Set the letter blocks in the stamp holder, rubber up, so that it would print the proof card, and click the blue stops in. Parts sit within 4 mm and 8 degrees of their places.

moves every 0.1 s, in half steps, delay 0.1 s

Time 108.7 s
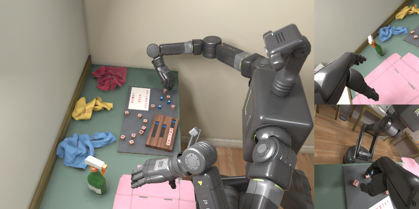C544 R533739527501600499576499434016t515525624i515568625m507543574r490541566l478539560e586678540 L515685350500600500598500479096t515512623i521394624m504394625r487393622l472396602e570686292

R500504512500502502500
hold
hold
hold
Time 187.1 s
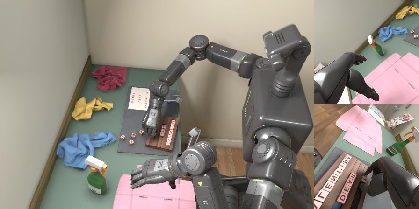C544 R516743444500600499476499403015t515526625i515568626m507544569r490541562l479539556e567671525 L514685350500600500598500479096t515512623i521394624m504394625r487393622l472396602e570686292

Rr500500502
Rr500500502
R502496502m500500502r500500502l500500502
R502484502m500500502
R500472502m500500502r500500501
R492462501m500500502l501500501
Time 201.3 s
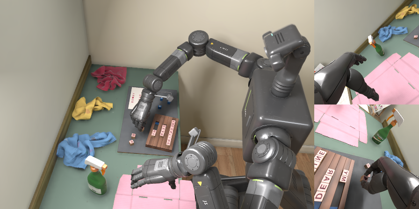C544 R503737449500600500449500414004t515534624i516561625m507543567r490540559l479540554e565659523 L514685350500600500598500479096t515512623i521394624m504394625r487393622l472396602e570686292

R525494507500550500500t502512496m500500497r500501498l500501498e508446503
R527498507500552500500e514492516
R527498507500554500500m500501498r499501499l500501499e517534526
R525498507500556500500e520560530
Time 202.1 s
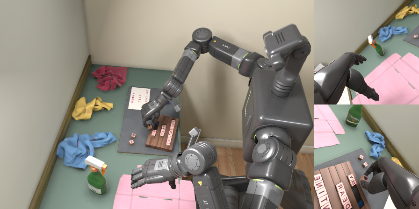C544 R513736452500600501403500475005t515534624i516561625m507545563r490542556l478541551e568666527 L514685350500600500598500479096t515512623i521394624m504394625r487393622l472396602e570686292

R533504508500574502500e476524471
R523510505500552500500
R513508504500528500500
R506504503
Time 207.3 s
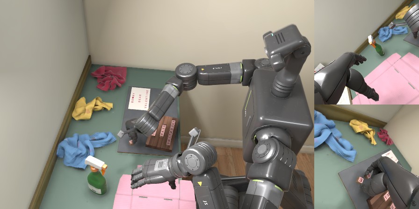C544 R491740434500600500452500588016t515525625i515569625m506543574r490540566l478539559e548679476 L515685350500600500598500479096t515512623i521394624m504394625r487393622l472396602e569686292

R502500502
R500508502
R500518502
R500524502
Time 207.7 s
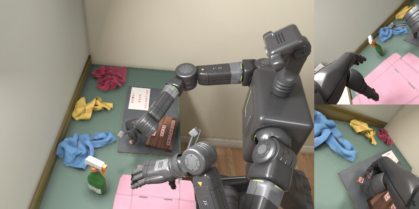C544 R491742434500600500451500587016t515525625i515569625m506543574r490540566l478539559e548680476 L514685350500600500598500479096t515512623i521394624m504394625r487393622l472396602e570686292

R502526500
R502520500
R502514500
R502506502
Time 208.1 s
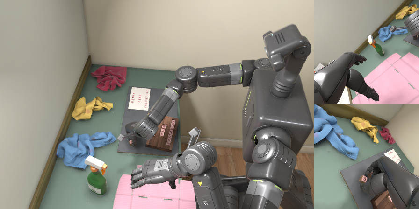C544 R491746434500600500451500587016t515525625i515569625m506543574r490540566l478539559e549682475 L514685350500600500598500479096t515512623i521394624m504394625r487393622l472396602e570686292

hold
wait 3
R502498504
hold
hold
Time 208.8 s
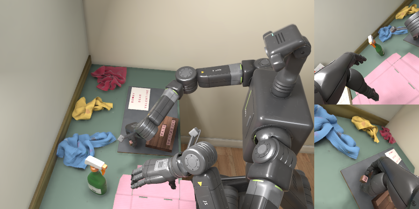C544 R491747434500600500451500587016t515525625i515569625m506543574r490540566l478539559e549682475 L514685350500600500598500479096t515512623i521394624m504394625r487393622l472396602e570686292

hold
Rt500503500i500498500
Rt500506500i500495500
hold
Rt500505500i500495500
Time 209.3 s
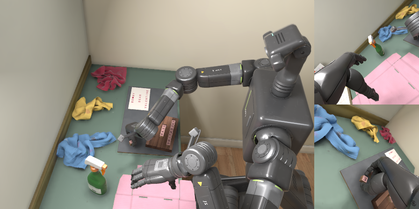C544 R491747434500600500451500587009t515530625i515565625m506543574r490540566l478539559e549682475 L514685350500600500598500479096t515512623i521394624m504394625r487393622l472396602e570686292

Rt500505500i501495500
Rt500505500i501495500
Rt500502499i500498499
Rt501506498i501493498m500500499r500500499
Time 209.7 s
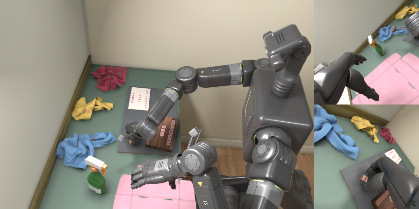C544 R491747434500600500451500587005t515533625i516563626m506543574r490540566l478539559e549682475 L514685350500600500598500479096t515512623i521394624m504394625r487393622l472396602e570686292

Rt501511496i501489496m500500497r500500497l501500497
Rt501513496i502487496
R502496502m500500497r500500497
R502484502t501513496m500500497r500500497l500500498
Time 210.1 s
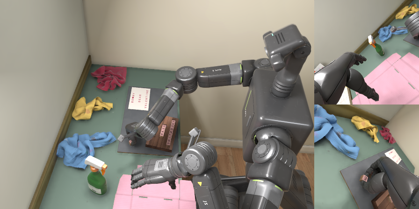C544 R491747434500600500451500587004t515534624i515561625m506543571r490540563l479540556e549682475 L514685350500600500598500479096t515512623i521394624m504394625r487393622l472396602e570686292

R502468502m500500497l500500498
R507448505500496500500m500500497r500500497l500501498
R513438510498490500500
R532450530500472500500m500500497r500501497l500501498
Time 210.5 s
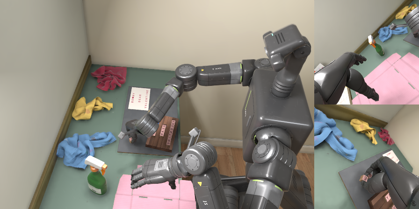C544 R492739434500600500449500586004t515534624i516561625m506544568r490540560l479540554e548679478 L514685349500600500598500479096t515512623i521394624m504394625r487393622l472396602e570686292

R555472549500452500500
R577490569500434500500m500500497r500501498l500501498
R591496577498424500500
R595500578500420500500e566476655
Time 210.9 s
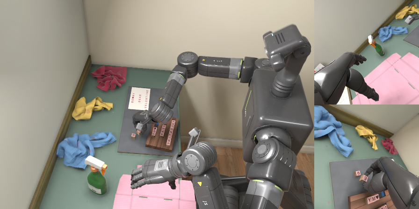C544 R504736446499600500421500562004t515534624i516561625m507544564r490541557l478542552e554676503 L514685350500600500598500479096t515512623i521394624m504394625r487393622l472396602e569686292

R592502575500422500500m500501498r499501499l500500499e579474643
R576506557500438498500e573480610
R554508539500456498500e558490575
R529506520500478498500t502513496r500502499
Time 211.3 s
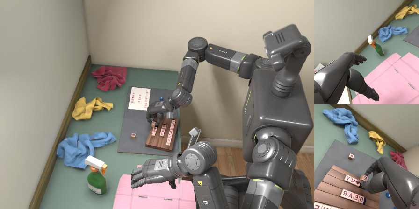C544 R518737457499600500403499524004t515534624i516561625m507545562r490542556l478542551e567672525 L515685350500600500598500479096t515512623i521394624m504394625r487393622l472396602e570686292

hold
hold
hold
hold
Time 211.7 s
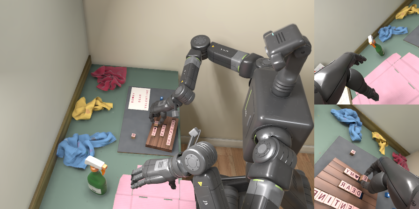C544 R519737458500600500402500521004t515534624i516561625m507545562r490543556l478542551e569672527 L514685350500600500598500479096t515512623i521394624m504394625r487393622l472396602e570686292

R502498502
hold
R502502502500500502500
R502506502
R502510502501500504500
R502510502
